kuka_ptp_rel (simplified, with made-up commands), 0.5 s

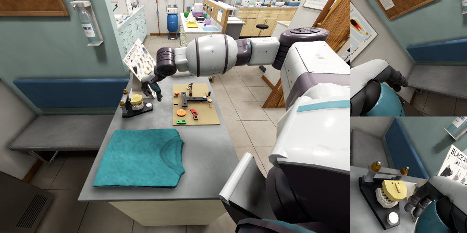R joints 116 78 -103 118 55 -58 47, 668 -419 126, 1 -12 -99, 100 5 1, 65, tips 21 15 153, 34 101 155, 9 101 154. L joints 106 39 -45 106 61 -110 49, 720 174 467, 1 0 -100, -100 0 -1, 119, tips 22 14 152, 30 -130 154, 6 -130 154. Torso joints 486. Base. Head -47 45. Camera 167 -59 573, 48 -51 -71, -73 -68 0

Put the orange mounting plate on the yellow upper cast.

R: PTP_REL {A1 -1.11, A2 8.49, A3 0.45, A4 -1.35, A5 20.69, A6 11.10, A7 -35.99}
R: GRIP(65.9)
